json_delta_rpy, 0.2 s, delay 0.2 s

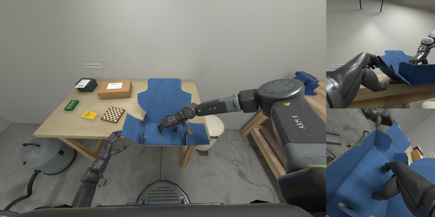R 425 -41 877, 10 0 -100, 3 100 0, 75, tips 14 4 125, 23 95 126, 6 94 125, -10 41 64, -22 39 59. L 351 208 908, 64 -72 -26, -50 -13 -86, 59, tips 15 -10 125, 21 -84 126, 4 -84 125, -12 -85 122, -27 -87 109. Base. Head -1 48. Camera 67 0 1481, 67 -1 -74, -2 -100 0

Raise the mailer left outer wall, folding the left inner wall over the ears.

{"right": {"grip": 0.80}, "left": {"position": {"x": 9.6, "y": -10.4, "z": 12.0}, "rotation": {"roll": 7.0, "pitch": 0.3, "yaw": -7.3}, "grip": 0.63, "index": {"index_x": -0.3, "index_y": 0.2, "index_z": -1.0}}}
